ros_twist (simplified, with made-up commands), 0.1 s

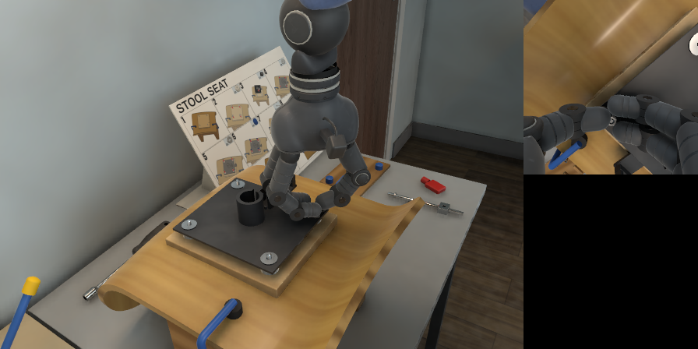R 403 -581 234, -1 0 -100, 99 -12 -1, 0, tips 0 -12 159, 15 6 158, -15 13 161. Base. Camera 601 -107 625, -21 -81 -54, -95 29 -7

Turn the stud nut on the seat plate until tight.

twist: {linear: {x: 0.005, y: -0.003, z: 0.008}, angular: {x: -0.04, y: 0.02, z: -1.76}}
gripper: {position: 0.000}
thumb: {thumb_x: 0.000, thumb_y: 0.000, thumb_z: 0.000}
index: {index_x: 0.000, index_y: 0.000, index_z: 0.000}
middle: {middle_x: 0.000, middle_y: 0.000, middle_z: 0.000}
cmd_vel: {linear: {x: 0.000, y: 0.000}, angular: {z: 0.00}}
